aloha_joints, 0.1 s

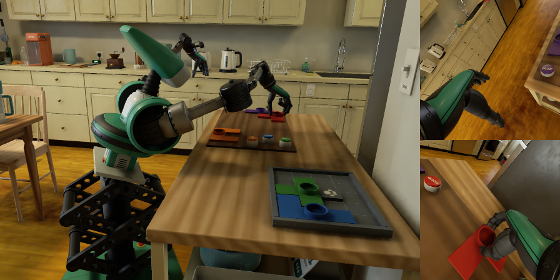R joints 133 16 -95 68 76 -81 62, 702 -39 951, 1 -1 -100, 99 -16 1, 47, tips 16 14 124, 24 76 125, 7 75 125, -10 43 56, -22 42 51. L joints 113 77 -43 91 65 -109 29, 509 508 1059, 0 0 -100, -87 -49 0, 96, tips 15 12 123, 21 -106 124, 4 -106 125, -12 -107 122, -28 -104 102. Torso joints 88. Base. Camera -81 -1260 1284, 33 89 -32, 94 -34 2
[1.975, 1.336, -0.755, 1.587, 1.141, -1.900, 0.508, 1.00, 0.015, 0.012, 0.123, 0.021, -0.106, 0.124, 0.004, -0.106, 0.125, -0.012, -0.107, 0.122, -0.028, -0.104, 0.102, 2.320, 0.282, -1.662, 1.194, 1.333, -1.414, 1.083, 0.49, 0.016, 0.014, 0.124, 0.024, 0.076, 0.125, 0.007, 0.075, 0.125, -0.010, 0.043, 0.056, -0.022, 0.042, 0.051, 0.088, 0.000, 0.000, 0.000]

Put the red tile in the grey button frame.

[1.970, 1.338, -0.757, 1.578, 1.142, -1.890, 0.502, 1.00, 0.015, 0.012, 0.123, 0.021, -0.106, 0.124, 0.004, -0.106, 0.125, -0.012, -0.107, 0.122, -0.028, -0.104, 0.102, 2.318, 0.268, -1.663, 1.178, 1.333, -1.414, 1.079, 0.33, 0.018, 0.035, 0.120, 0.023, 0.065, 0.123, 0.006, 0.065, 0.122, -0.011, 0.042, 0.056, -0.021, 0.042, 0.051, 0.088, -0.016, -0.029, -0.001]
